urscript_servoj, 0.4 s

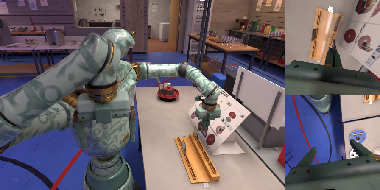R joints 168 73 -117 114 -128 162 -149, 323 -374 420, 2 0 -100, 85 53 2, 110. L joints 101 31 -94 90 125 -106 35, 535 148 164, 1 0 -100, 84 54 0, 3. Torso joints 294. Base. Camera 545 -662 715, -37 82 -44, 91 41 0
servoj([2.9370, 1.2758, -2.0349, 1.9891, -2.2287, 2.8282, -2.6091]) # right
rq_move(0) # right
servoj([1.7701, 0.5457, -1.6323, 1.5675, 2.1864, -1.8461, 0.6080]) # left
rq_move(248) # left
set_torso([0.294])
set_base([0.000, 0.000, 0.0000])

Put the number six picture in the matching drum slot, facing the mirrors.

servoj([2.9380, 1.2754, -2.0356, 1.9896, -2.2297, 2.8288, -2.6095]) # right
servoj([1.8008, 0.9055, -1.6654, 1.8515, 2.2138, -1.8725, 0.6550]) # left
rq_move(255) # left
set_base([0.000, 0.000, -0.0001])
